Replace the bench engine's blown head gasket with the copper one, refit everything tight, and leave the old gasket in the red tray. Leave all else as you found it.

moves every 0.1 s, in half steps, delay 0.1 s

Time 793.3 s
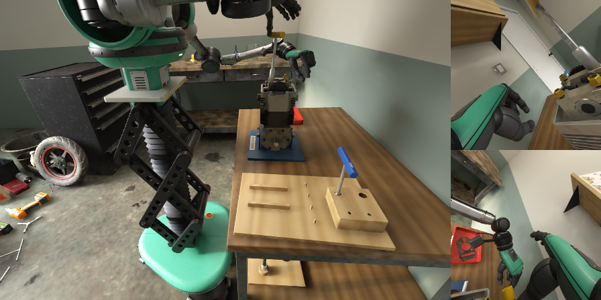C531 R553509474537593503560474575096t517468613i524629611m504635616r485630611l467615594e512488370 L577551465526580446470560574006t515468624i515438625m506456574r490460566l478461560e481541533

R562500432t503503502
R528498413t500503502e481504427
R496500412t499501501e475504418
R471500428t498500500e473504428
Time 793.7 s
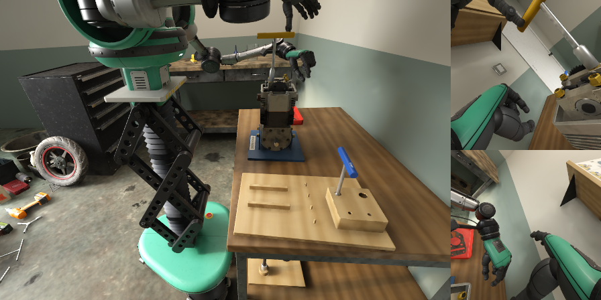C531 R566509462537593504560472575096t521472615i524629611m504635616r485630611l467615594e508489359 L577551465526580446470560574006t515468624i515438625m506456574r490460566l478461560e481541533

R461500451t496499499
R466498475t496498499
R477496488t498498499
R495484492t498498498
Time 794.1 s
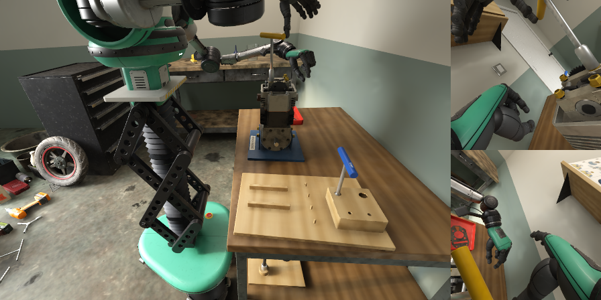C531 R559509453538593505560472575096t516472616i524629611m504635616r485630611l467615594e505490351 L577551465526580446470560574006t515468624i515438625m506456574r490460566l478461560e481541533

R503468494498496500500t495499498
R498456496494490501500t498498498
R480458498490478499500t504498499
R464478497482464498500t508497499
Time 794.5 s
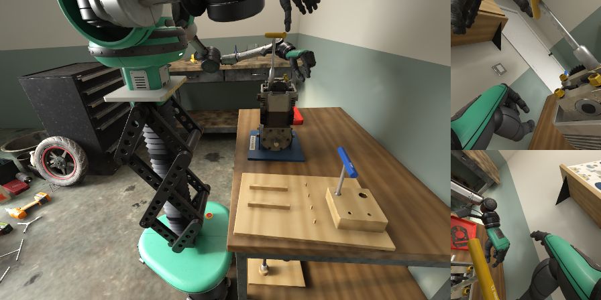C531 R559504451537593504558473577096t513470614i524629611m504635616r485630611l467615594e505488351 L577551465526580446470560574006t515468624i515438625m506456574r490460566l478461560e481541533

R451500496476452496500t508499500
R447512495474448496500
R447514495474446496500t503500501
R447514495472446497500
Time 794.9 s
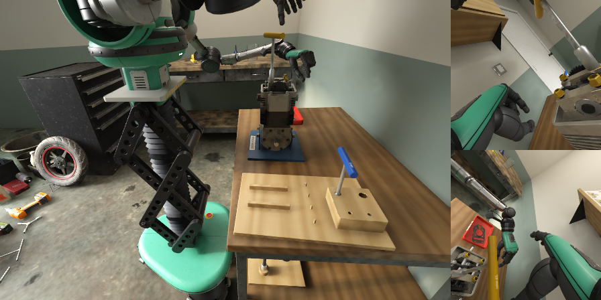C531 R550502451539592502531485594096t522469614i524629611m504635616r485630611l467615594e504485349 L577551465526580446470560574006t515468624i515438625m506456574r490460566l478461560e481541533

R449514497474450496500
R462510497482464498500
R478506498490478499500
hold
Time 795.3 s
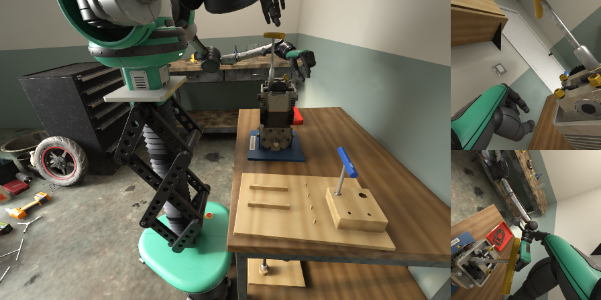C531 R540505450542591500497502600096t524473617i524629611m504635616r485630611l467615594e504485348 L577551465526580446470560574006t515468624i515438625m506456574r490460566l478461560e481541533

R498500498498498500500
hold
hold
hold
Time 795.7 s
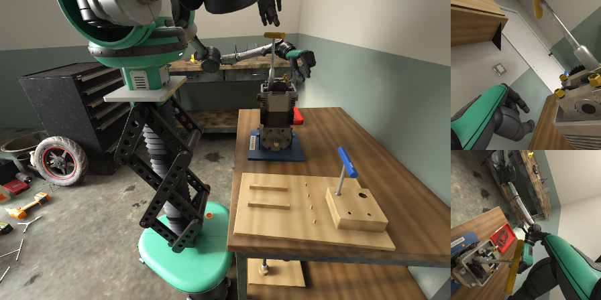C531 R540505449542591499495503600096t524473617i524629611m504635616r485630611l467615594e504485348 L577551465526580446470560574006t515468624i515438625m506456574r490460566l478461560e481541533

Rt497506503i498493506
Rt494506503
Rt493506503i499492506
Ri500494504
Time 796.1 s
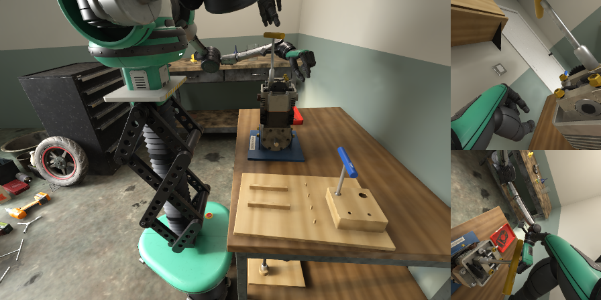C531 R540505449542591499495503600096t521476619i523624615m504635616r485630611l467615594e504485348 L577551465526580446470560574006t515468624i515438625m506456574r490460566l478461560e481541533

hold
Rt499500500
hold
hold
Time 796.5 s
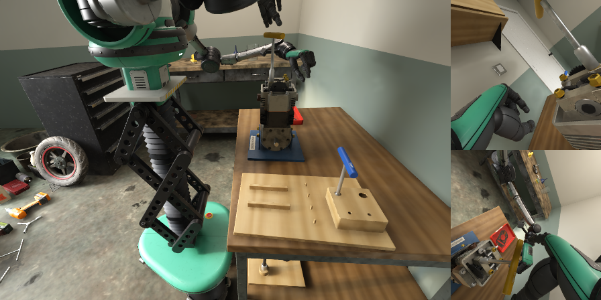C531 R540505449542591499495503600096t516479620i523618619m504635616r485630611l467615594e504485348 L577551465526580446470560574006t515468624i515438625m506456574r490460566l478461560e481541533

hold
hold
R498506498500482500500
R498516496500464500500e495516490
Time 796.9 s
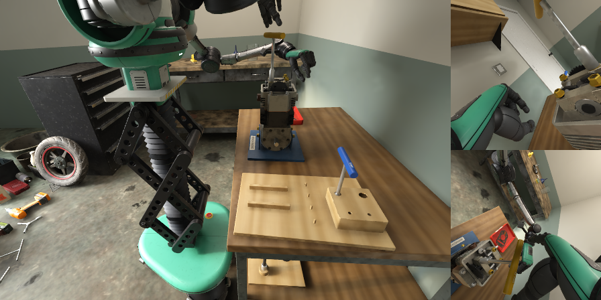C531 R540505449542591499495503600096t516479619i523618619m504635616r485630611l467615594e504485348 L577551465526580446470560574006t515468624i515438625m506456574r490460566l478461560e481541533

R499524494502452500500e495528492
R502528496502454500500
R506530499502470502500
R508528503
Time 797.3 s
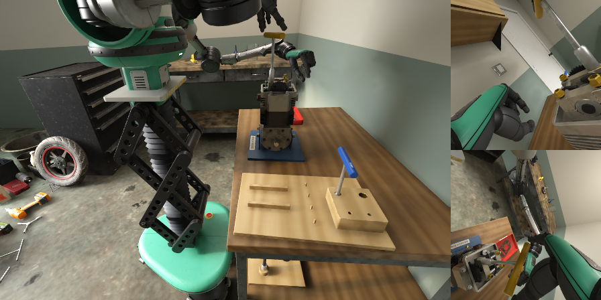C531 R540509449540591514465502593096t516479619i523618619m504635616r485630611l467615594e503491347 L577551465526580446470560574006t515468624i515438625m506456574r490460566l478461560e481540533

R506518503
hold
hold
R500498498
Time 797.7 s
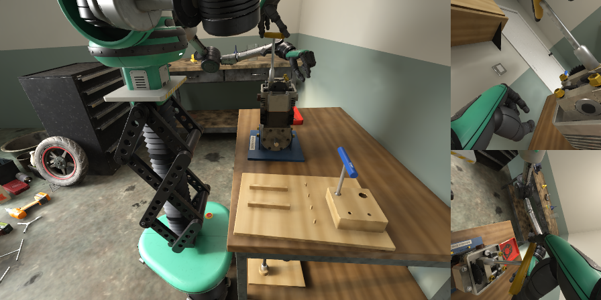C531 R541513450539591514463501593096t516479619i523618619m504635616r485630611l467615594e503493348 L577551465526580446470560574006t515468624i515438625m506456574r490460566l478461560e481540533

hold
hold
hold
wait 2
R502500500t499513505m499483508
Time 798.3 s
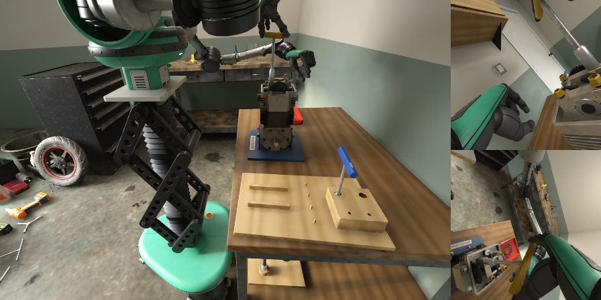C531 R541513450539591514463501593096t516479619i523618619m504635616r485630611l467615594e503493348 L577551465526580446470560574006t515468624i515438625m506456574r490460566l478461560e481540533

Rt499523505m499480509
R500500500t499521504m500480508
Rt499517500m500482505
Rt500515499m501479506
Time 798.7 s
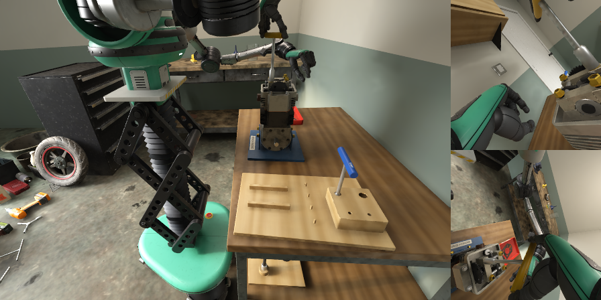C531 R541513450539591514463501593096t516493623i523618619m503623622r485630611l467615594e503493348 L577551465526580446470560574006t515468624i515438625m506456574r490460566l478461560e481540533

Rt503514500
hold
Rt503514501m501481505
R500498498t503514501m502482505
